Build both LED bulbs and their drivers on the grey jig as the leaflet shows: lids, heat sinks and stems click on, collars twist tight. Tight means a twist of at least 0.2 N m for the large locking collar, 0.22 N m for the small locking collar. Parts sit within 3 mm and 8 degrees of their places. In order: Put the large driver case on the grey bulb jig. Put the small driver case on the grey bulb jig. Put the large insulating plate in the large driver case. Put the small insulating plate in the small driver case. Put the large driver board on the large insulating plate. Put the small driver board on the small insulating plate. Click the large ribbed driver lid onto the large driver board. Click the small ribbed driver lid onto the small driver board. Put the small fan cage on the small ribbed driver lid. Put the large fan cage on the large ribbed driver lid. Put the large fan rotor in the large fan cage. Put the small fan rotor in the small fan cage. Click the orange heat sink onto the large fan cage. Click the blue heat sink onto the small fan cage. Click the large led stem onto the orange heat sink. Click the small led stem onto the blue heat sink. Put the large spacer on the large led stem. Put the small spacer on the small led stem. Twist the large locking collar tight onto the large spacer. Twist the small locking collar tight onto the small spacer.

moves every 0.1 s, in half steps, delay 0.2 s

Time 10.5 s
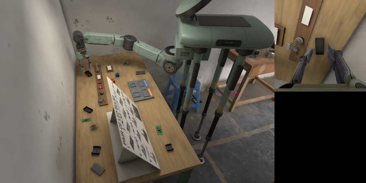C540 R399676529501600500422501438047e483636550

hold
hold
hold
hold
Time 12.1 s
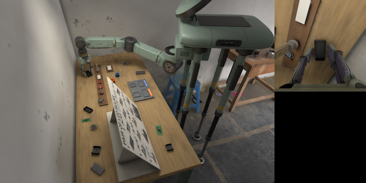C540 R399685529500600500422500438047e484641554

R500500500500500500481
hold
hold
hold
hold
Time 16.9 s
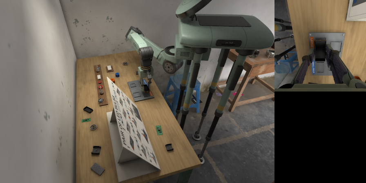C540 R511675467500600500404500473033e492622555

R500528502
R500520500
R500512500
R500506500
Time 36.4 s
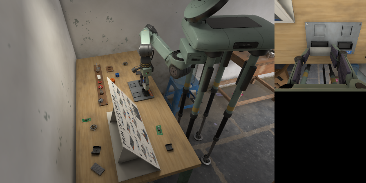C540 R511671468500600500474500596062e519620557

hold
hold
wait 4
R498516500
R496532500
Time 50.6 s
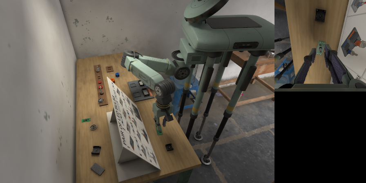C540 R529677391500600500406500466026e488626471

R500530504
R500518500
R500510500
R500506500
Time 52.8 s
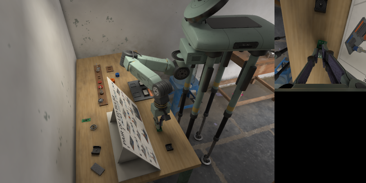C540 R527680397500600500406500465011e486627478

R471474629502490498500e499524630
R469478633502490500500e511526636
R471480633502490500500e535504649
R471482633504490500500e557490655
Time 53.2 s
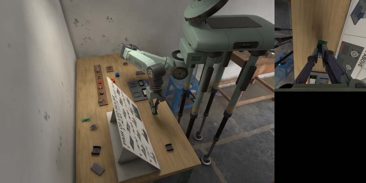C540 R521673421500600499409500459011e484629503

R471486631504492500500e577486654
R471488629502492500500e593494650
R476492610502492498500e593494624
R480500590502492498500e578506594
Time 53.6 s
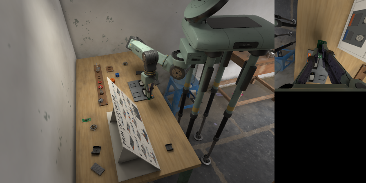C540 R515669449499600499412499453011e495630535

R489510554e545510551
R496516524e518512522
R498514506e502508504
R498508500
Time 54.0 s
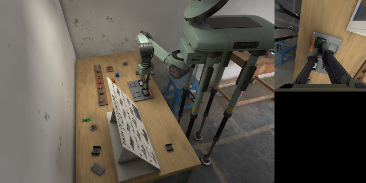C540 R511669467500600499414500449011e510631555

hold
hold
hold
hold
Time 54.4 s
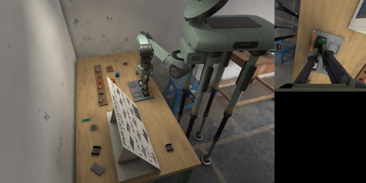C540 R511671468500600500414500449011e510632555

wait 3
R502514502500502500500
R502528502500504500500
R500534500500504500500
R500532500
R500526500
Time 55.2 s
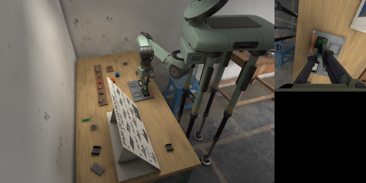C540 R511673468500600500413500450011e511633556

R500518500
R500510500
R500508500
hold
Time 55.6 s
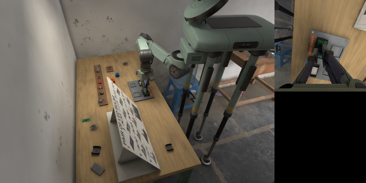C540 R511679468500600500413500451011e510636557

R500504500500500500516
hold
hold
hold
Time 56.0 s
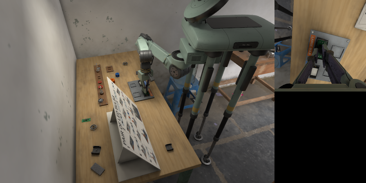C540 R511680468500600500413500451012e510636557

hold
hold
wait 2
R490484498500494500500
R474468495500484500500e504474494
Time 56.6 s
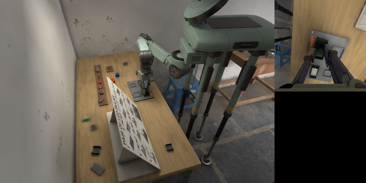C540 R511680468500600500413500451027e510636557

R440460487500466500500e494468484
R406460480500452502497e481476472
R383466472500444500500e467482459
R373468467500440500500e465476449
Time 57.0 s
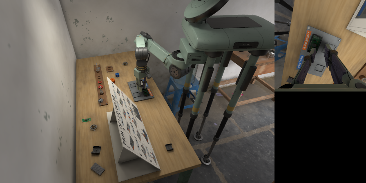C540 R505675467500600500420500441027e510632555

R369470463500438502500e455486441
R371472461500438504500
R373476455500438502500e453490427
R371476449500436502500e458480417
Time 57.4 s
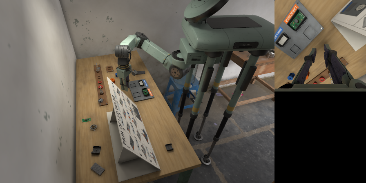C540 R477667459501600500455500411024e502629545

R375474443500436504500e456486405
R381474436500438504500
R388476424500438502500
R400478414500438502500
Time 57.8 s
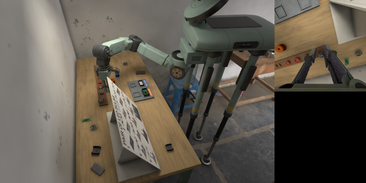C540 R454662450501600500493500400024e492627528

R422480406498442504500
R448484411500452504500
R469490431500466504500
R487498458500482504500
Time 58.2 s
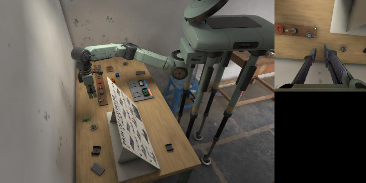C540 R432657431502600500540499408024e485627501

R494502480
R498502490500498502500
hold
hold
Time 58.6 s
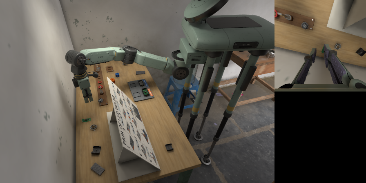C540 R429657424500600500550500414024e485626488

hold
R492510488500514500500
R483522472500530500500
R473542457500548500500
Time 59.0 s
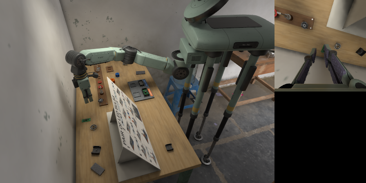C540 R429657423500600500550500413024e485626487

R469560453500562500500
R473574461500568500500
R481574474500560502500
R490558488500538502500
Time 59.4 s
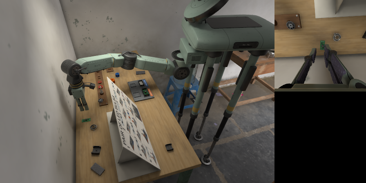C540 R424665416501600500521500402024e485630477

R498534496498514502500
R500516500
R500508500
hold
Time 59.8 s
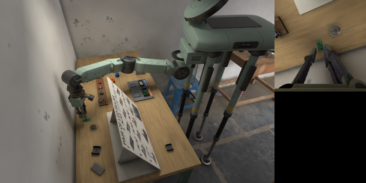C540 R422677412500600500492500400024e483636475

hold
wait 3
R500514502
R500528502
R500536502
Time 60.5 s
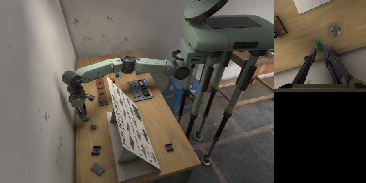C540 R422678412500600500492500400024e483636476

R500534500
R500524502
R500516500
R500508500
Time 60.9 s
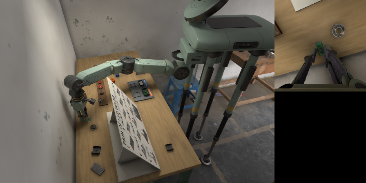C540 R422684412500600500492500400024e482639478

hold
R500502500
R500502500500500500483
hold
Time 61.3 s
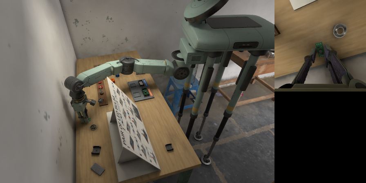C540 R422686413500600500492500400024e482640479

hold
hold
hold
hold
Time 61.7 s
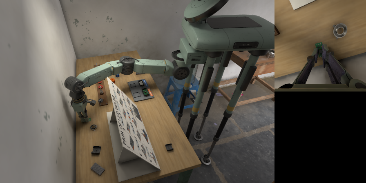C540 R422686413500600500492500400009e482641479

hold
R500500500500500500497
hold
hold
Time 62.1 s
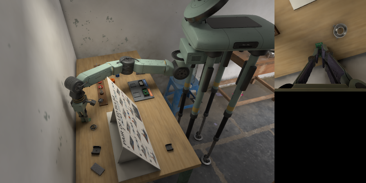C540 R422686413500600500492500400008e482641479

hold
hold
R500482500500504500500
R500460504500508500500
R502430518500518500500
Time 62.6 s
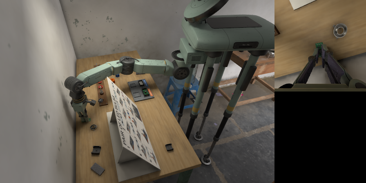C540 R422686413500600500492500400008e482641479

R503412536500528500500
R509404562500536500500
R518412582500538500500
R530428597500538498500
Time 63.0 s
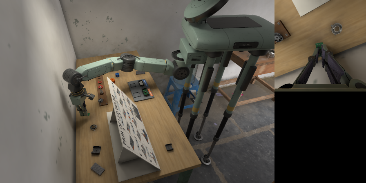C540 R422676415500600500483500401008e483634480

R542440605500538498500
R556454607500538498500
R566464605500540498500
R576474602500540498500
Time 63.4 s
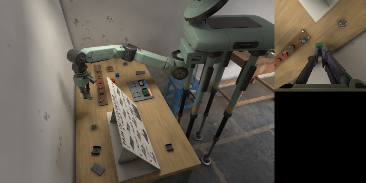C540 R428658435499600499455499411008e485626499

R584480598502540498500
R594488592502538498500
R600494586500538496500
R602500580500540496500
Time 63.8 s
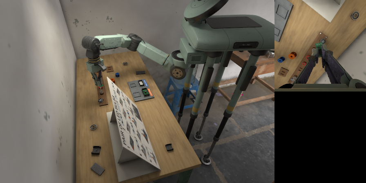C540 R443652455499600500432499427008e493622524

R606504576500540496500
R611510570500540498500
R613514566500540498500
R611520562500538496500
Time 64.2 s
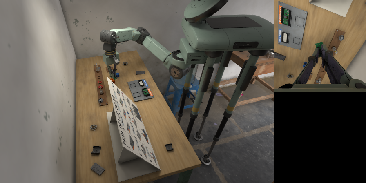C540 R461651470499600500416499445008e507620546

R611528558500538496500
R611540554500538498500
R603548548498538498500
R581558536498532496500
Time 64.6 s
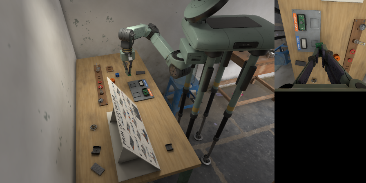C540 R486655485499600500403499474008e526621562

R552562521500526496500
R526552511500516498500
R510534504
R502518502
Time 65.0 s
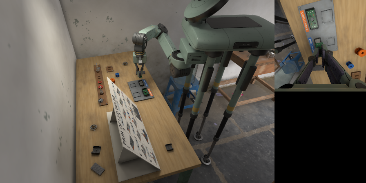C540 R503667493499600500400499497008e542625572

R500508500
R500502498
hold
R500500500
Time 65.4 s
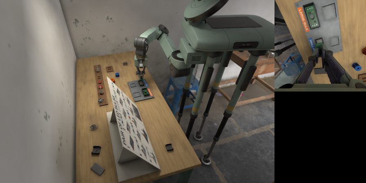C540 R504671493500600500400500500008e544628573

hold
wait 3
R500518500500494500500e500504500
R500536500500490500500
R500540500500492500500
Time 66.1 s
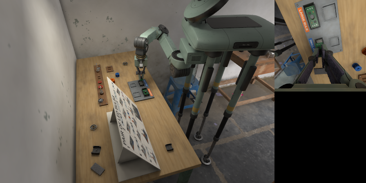C540 R504671493500600500400500500008e544628573

R500534500
R500524500
R500514500
R500508500
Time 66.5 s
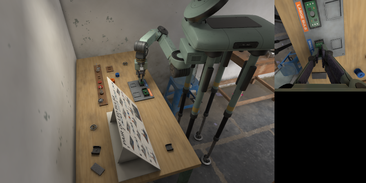C540 R504679493500600500400500495008e543631574

R500504500500500500517
hold
hold
hold
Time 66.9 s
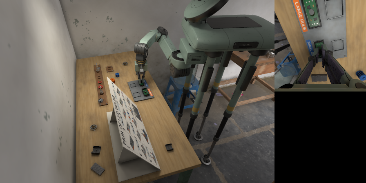C540 R504681493500600500400500495009e543632574

hold
hold
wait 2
R500490510
R499478526
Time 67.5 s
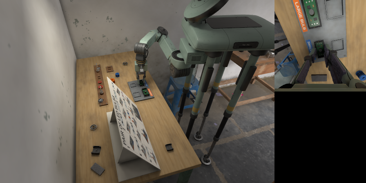C540 R504681493500600500400500495025e543632574

R499474558e556514519
R498480586500498500540e594504522
R498486610500496500540e618500518
R498492618500496500540e616498508
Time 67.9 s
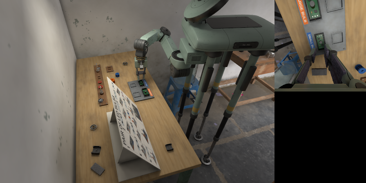C540 R504677502500600500400500494025e548633576

R498498614502498500540e600504504
R498502596502498500540e580492496
R499508564502498500536e550490493
R497514538
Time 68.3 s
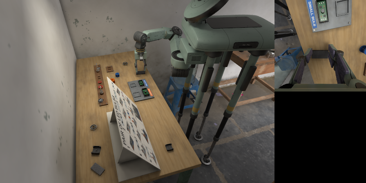C540 R504676524500600499400500492054e572634579

R498516514
R498512504
R500508498
hold
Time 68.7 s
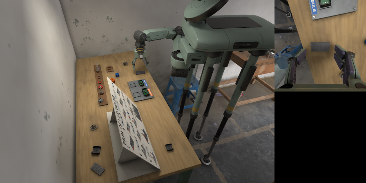C540 R503678532500600499400500492085e579634579

R500502500
hold
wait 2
R500516500
R500530500
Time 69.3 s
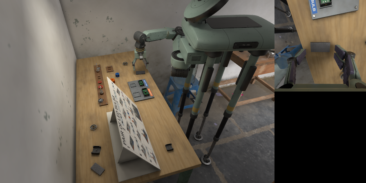C540 R503679532500600500400500492086e579634579

R500534500
R500532500
R500524500
R500516500
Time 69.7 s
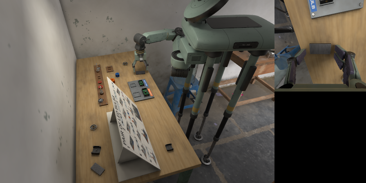C540 R503683532500600500400500492086e579637579

R500508500
R500504500
hold
hold
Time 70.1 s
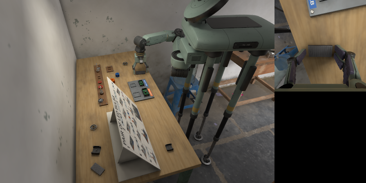C540 R503687532500600500400500492086e579639580

R500500500500500500476
hold
hold
hold
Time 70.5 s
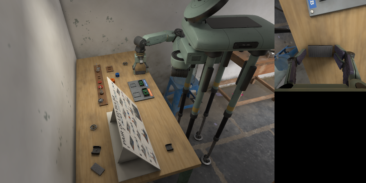C540 R503688532500600500400500492082e579639580

hold
hold
hold
hold
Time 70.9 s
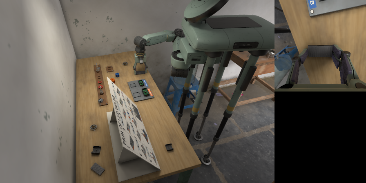C540 R503688532500600500400500492072e579639580

hold
hold
R500484494500506500500
R502466484500516500500
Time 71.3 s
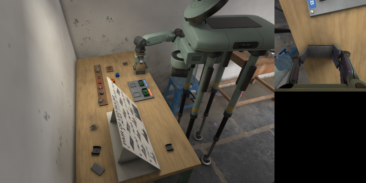C540 R503688532500600500400500492072e579639580

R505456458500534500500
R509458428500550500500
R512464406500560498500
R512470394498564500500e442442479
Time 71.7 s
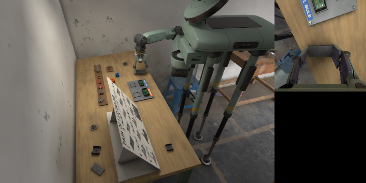C540 R504681526499600500400499509072e578633578

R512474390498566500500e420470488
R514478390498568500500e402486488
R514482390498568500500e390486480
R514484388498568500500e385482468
